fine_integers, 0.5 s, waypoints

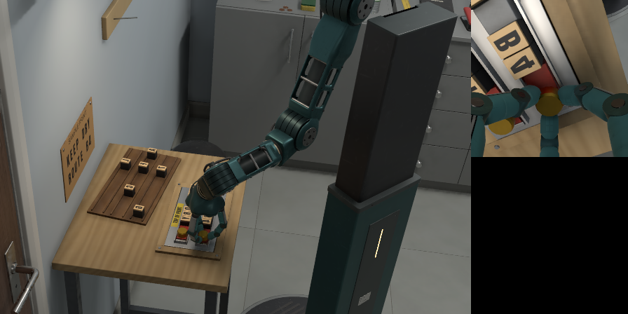R 106 369 36, 0 1 -100, -98 20 0, 21, tips 0 -18 151, 16 9 151, -17 10 152. Base. Camera -946 1174 1239, 62 -53 -58, -61 -79 7
10588,36940,3587,-19848,24281,38,2058,0,-1842,15126,1562,902,15120,-1672,965,15165,0,0,0

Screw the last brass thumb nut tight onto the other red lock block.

10689,36877,3537,-19399,24757,19,1924,0,-1835,15080,1762,960,15148,-1606,870,15077,1,-2,-3
